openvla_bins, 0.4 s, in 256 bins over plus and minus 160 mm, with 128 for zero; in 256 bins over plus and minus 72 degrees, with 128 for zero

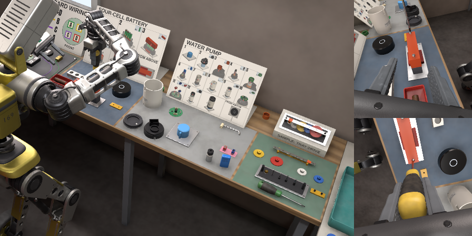R -357 -255 1929, -11 74 67, 47 -55 69, 29. L -559 -280 2042, 74 67 1, -63 71 -33, 50. Base. Camera 1381, 11 -74 -67

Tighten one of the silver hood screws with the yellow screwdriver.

128 127 129 138 60 67 1 128 128 128 128 128 128 117 128 128 128
